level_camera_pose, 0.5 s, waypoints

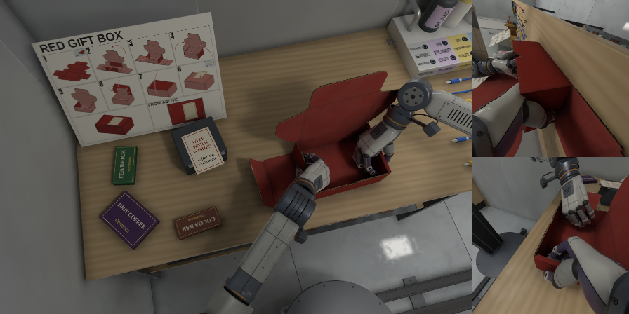R 381 893 321, 28 86 -42, -95 17 -28, 7, tips 14 33 124, 21 55 124, 4 56 124, -12 64 121, -26 60 109. L 184 904 325, -24 72 65, -96 -7 -27, 0, tips 14 -38 124, 17 -50 124, 7 -50 125, -12 -48 121, -28 -48 109. Base. Camera 921, 0 93 37, 100 0 0
R595723330528586458405517472007t500500500i500500500m500500500r500500500l500500500 L546726331476572565404493473000t500500500i500500500m500500500r500500500l500500500 B500500500

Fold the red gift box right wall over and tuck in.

R594723335518597481405512472063t500473501i500533501m500527502r500524501l499527501 L545730331477569568404493475000t506466483i503515493m499510494r501502499
